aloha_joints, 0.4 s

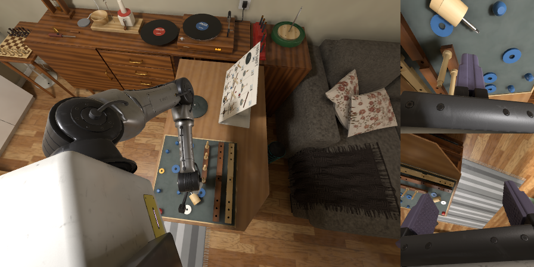R joints 89 47 -81 98 90 -98 52, 545 -252 513, 0 0 -100, 0 -100 0, 94. L joints 45 35 -118 126 27 -77 147, 171 126 130, 0 0 -100, -62 78 0, 0. Torso joints 543. Base. Head 66 68. Camera 183 52 907, 16 35 -92, 91 -41 0
[0.783, 0.607, -2.053, 2.191, 0.465, -1.348, 2.573, 0.00, 1.554, 0.812, -1.420, 1.712, 1.578, -1.709, 0.899, 1.00, 0.543, 0.000, 0.000, 0.000, 1.150, 1.181]

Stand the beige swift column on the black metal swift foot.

[0.802, 0.578, -2.082, 2.188, 0.466, -1.373, 2.503, 0.00, 1.554, 0.812, -1.420, 1.712, 1.578, -1.710, 0.899, 1.00, 0.543, 0.000, 0.000, 0.000, 1.149, 1.181]
